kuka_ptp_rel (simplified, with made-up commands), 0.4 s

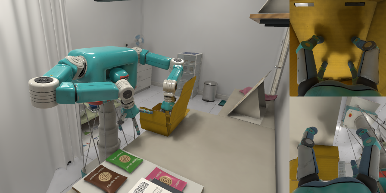R joints 61 70 -62 120 -81 68 93, 377 -206 891, -7 39 -92, -82 50 28, 120, tips 0 -68 123, 64 0 123, 0 65 123, -102 0 102. L joints 80 29 -82 91 -98 78 126, 439 54 815, 0 -1 -100, 68 74 0, 89, tips 0 51 123, 51 0 123, 0 -52 123, -51 0 123. Torso joints 406. Base. Camera 857 -856 1327, -51 79 -34, 84 55 2

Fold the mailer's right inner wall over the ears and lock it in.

R: PTP_REL {A1 -4.46, A2 -1.68, A3 3.05, A4 -7.25, A5 8.11, A6 -4.07, A7 -10.82}
R: GRIP(98.1)
R: SET_thumb({thumb_x 0.0, thumb_y 10.9, thumb_z 0.2})
R: SET_index({index_x -6.7, index_y 0.0, index_z 0.1})
R: SET_middle({middle_x 0.0, middle_y -7.5, middle_z 0.4})
L: GRIP(88.4)
